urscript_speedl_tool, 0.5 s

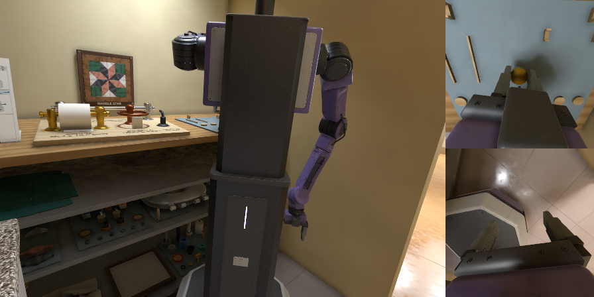R 370 662 942, 0 100 0, 100 0 -10, 94. L -17 160 1468, -9 98 15, 87 0 49, 37. Base. Camera 1082, 2 27 96, 100 -7 0

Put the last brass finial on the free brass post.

speedl(in_tool([0.000, 0.000, 0.000, 0.00, 0.00, 0.00]), a=5) # right
rq_move(0) # right
speedl(in_tool([0.024, -0.008, -0.153, 0.06, 0.00, -0.34]), a=5) # left
rq_move(255) # left
set_base([0.000, 0.000, 0.000])
